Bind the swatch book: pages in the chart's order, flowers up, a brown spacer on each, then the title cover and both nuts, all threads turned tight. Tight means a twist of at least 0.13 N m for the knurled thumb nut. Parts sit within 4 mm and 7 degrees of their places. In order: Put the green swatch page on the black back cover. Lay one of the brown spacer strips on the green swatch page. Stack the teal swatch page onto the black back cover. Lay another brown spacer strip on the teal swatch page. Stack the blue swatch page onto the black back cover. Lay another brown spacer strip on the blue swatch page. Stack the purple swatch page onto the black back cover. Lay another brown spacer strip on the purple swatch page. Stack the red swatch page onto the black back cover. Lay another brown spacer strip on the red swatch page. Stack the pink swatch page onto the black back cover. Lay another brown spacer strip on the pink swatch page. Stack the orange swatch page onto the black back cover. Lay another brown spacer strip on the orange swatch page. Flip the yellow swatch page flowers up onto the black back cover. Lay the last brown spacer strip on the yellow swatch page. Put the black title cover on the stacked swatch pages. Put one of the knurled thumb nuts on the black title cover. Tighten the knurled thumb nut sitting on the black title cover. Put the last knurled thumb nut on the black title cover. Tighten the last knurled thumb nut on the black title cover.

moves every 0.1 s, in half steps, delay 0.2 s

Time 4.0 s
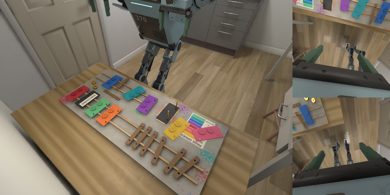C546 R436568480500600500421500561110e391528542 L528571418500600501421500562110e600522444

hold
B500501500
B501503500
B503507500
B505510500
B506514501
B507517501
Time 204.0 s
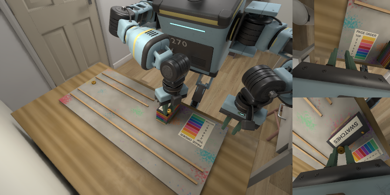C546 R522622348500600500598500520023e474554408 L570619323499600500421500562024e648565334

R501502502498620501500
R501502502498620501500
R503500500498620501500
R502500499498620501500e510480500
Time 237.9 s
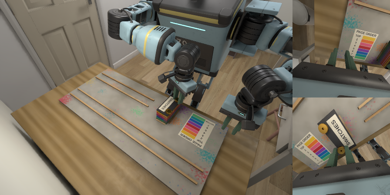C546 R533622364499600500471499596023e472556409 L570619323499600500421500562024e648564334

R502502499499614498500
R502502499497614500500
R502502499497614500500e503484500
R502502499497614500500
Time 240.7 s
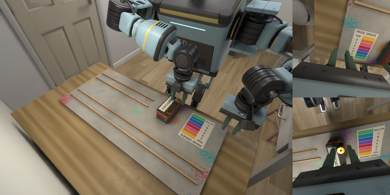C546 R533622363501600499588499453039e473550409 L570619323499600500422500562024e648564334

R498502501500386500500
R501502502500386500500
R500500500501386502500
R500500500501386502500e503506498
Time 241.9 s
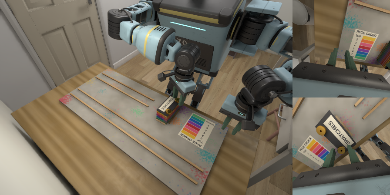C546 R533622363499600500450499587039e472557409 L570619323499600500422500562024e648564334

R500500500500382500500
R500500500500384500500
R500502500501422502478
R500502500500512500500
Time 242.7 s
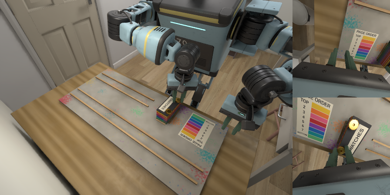C546 R533622364498600499401499513023e471558409 L570619323499600500422500562024e648564334

R500502500499620498500e502492499
R500502500497620500500
R500500500497620500500
R502500499499616498500
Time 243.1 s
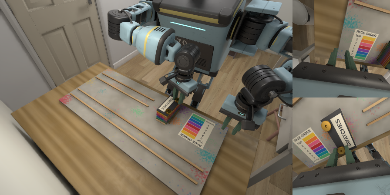C546 R533622364499600500458499591023e472557409 L570619324499600500422500562024e648565334

R502502499499614498500
R502500499497614500500e501486502
R502500499497614500500
R502500499497614500500
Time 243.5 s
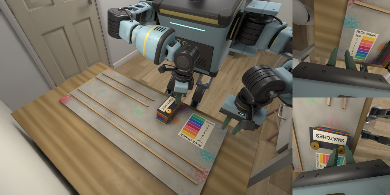C546 R533622364500600501543499590022e472555409 L570619324499600500422500562024e648564334

R500500500499614498500
R500500500499614498500e503484500
R502500499500614500500
R502500499498614501500
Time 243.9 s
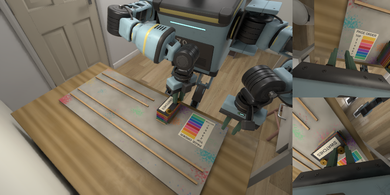C546 R533622364501600500596499527022e472553409 L570619323499600500422500562024e648564334

R502500499498614501500
R500500500499614498500
R499500498499614498500
R500500497499616498500e507480500
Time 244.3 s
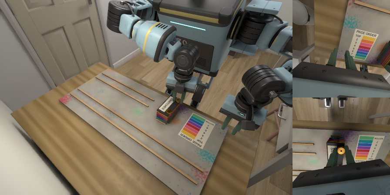C546 R533622363500600499589500455022e473550409 L570619324499600500422500562024e648564334

R500500497499618498500
R500500497497620500500
R500500497497618500500
R500500497497584500500
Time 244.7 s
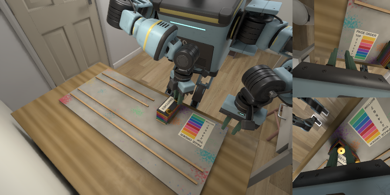C546 R533622364500600499512499401022e474546410 L570619324499600500422500562024e648564334

R500500497497536500500
hold
hold
R500500497499450498516
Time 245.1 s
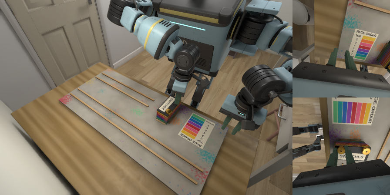C546 R533622364499600499463499407022e475544410 L570619324499600500422500562024e648564334

R500498497500400500500
R502498499498380501500
R500500500498380501500
R498500501500384500500
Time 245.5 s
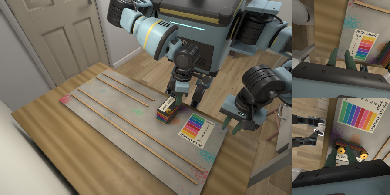C546 R533622363499600499510499400038e474547409 L570619323499600500422500562024e648564334

R500502500500386500500e493514500
R500502500501386502500
R500500500501386502500
R500498500501386502500
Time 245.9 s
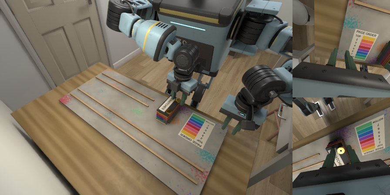C546 R533622363501600498576499435038e472550409 L570619323499600500422500562024e648564334

R500500500500386500500
R500502500502386499500
R500500500501386502500e502506499
R500500500501386502500
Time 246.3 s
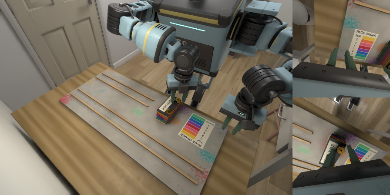C546 R533622363501600499597500526038e472554409 L570619323499600500422500562024e648565334

R501500502500386500500
R500502503500386500500
R498500501501386502500
R499500498501384502500
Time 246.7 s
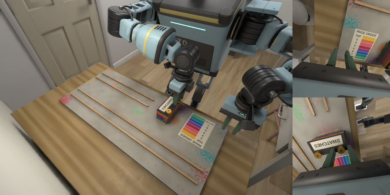C546 R533622363500600500554500584038e472555409 L570619323499600500421500562024e648564334

R502500499503382500500
R500500500503380500500
R500500500500380500500e500500500
R500500500500380500500
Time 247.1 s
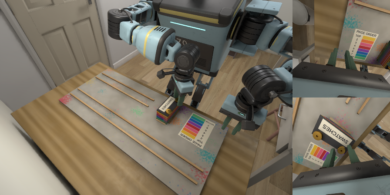C546 R533622363499600501459499591038e472558409 L570619323499600500422500562024e648564334

R500500500501380502500
R500502500501382502500
R500500500500384500500
R500500500500420500479
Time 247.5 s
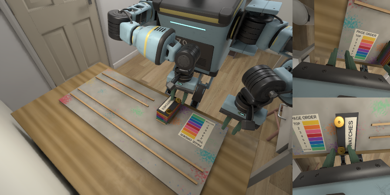C546 R533622363498600499403498525038e472559409 L570619324499600500422500562024e648564334

R500500500500508500500
R500502500500584500500
R500502500500614500500e500494500
R500502500500620500500
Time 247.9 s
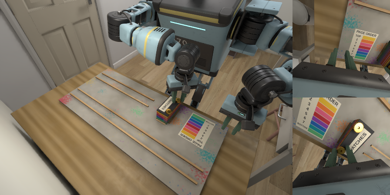C546 R533622363499600499400499500023e471559409 L570619324499600500422500562024e648564334

R500502500499620498500
R500502500499620498500
R500502500499620498500e503488500
R500502500499618498500
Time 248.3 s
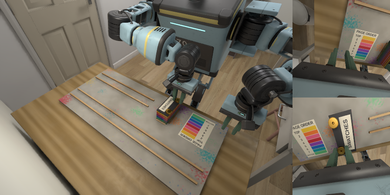C546 R533622363499600500428499570022e471558409 L570619324499600500422500562024e648565334

R500502500499616498500
R500502500497616500500
R502502499498614501500
R502502499499614498500
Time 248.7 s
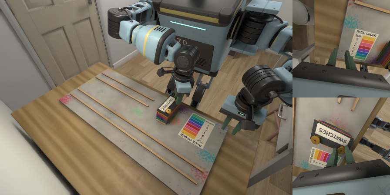C546 R533622364500600501520499598022e472556409 L570619324499600500421500562024e648564334

R500502500497614500500e503484500
R500502500497614500500
R502502499499614498500
R502502499500614500500
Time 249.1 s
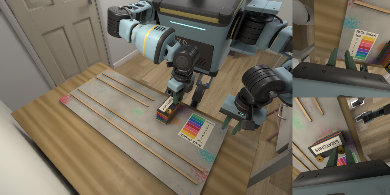C546 R533622364500600500587500549022e472554409 L570619324499600500422500562024e648564334

R502502499498614501500
R502502499497614500500
R502502499499614498500e501484502
R500502497499614498500
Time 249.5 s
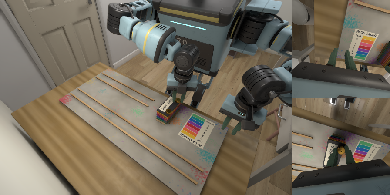C546 R533622364500600499594500467022e472552409 L570619324499600500422500562024e648564334

R500502497497614500500
R500502497497614500500
R500502497497614500500
R500502497497618500500
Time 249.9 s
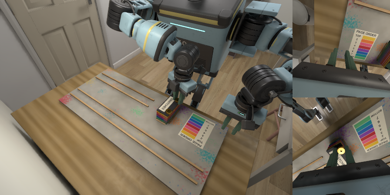C546 R533622364500600499537499407022e474548409 L570618324499600500422500562024e648565334

R500500497497592500500
R500500497497544500500
R500500497497512500500
hold
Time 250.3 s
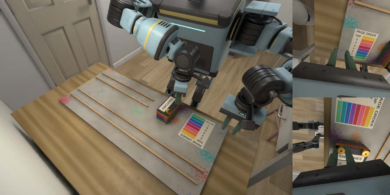C546 R533622364499600499465499406022e475546409 L570619324499600500421500562024e648565334

hold
R500500497498450501516e498498501
R500500497498400501500
R502500499500382500500
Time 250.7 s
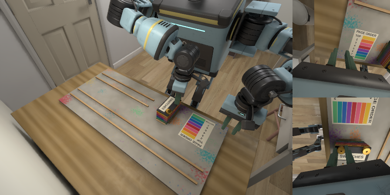C546 R533622364499600499463499407022e475546409 L570619324499600500422500562024e648565334

R502500499500384500500
R500500500500384500500
R500500500500386500500
R500500500500386500500
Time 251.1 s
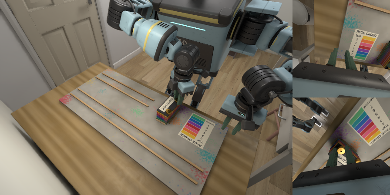C546 R533622363500600499550499414038e473550409 L570619323499600500422500562024e648564334

R500500500500386500500
R500500500500386500500
R500500500500386500500
R500500500500386500500
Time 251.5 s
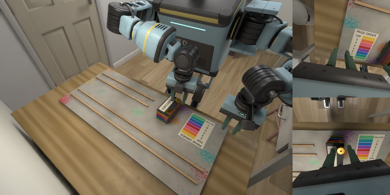C546 R533622363501600499598499481038e472553409 L570619324499600500422500562024e648564334

R500500500501386502500e500504500
R498500501501386502500
R500500500501386502500
R500500500500386500500
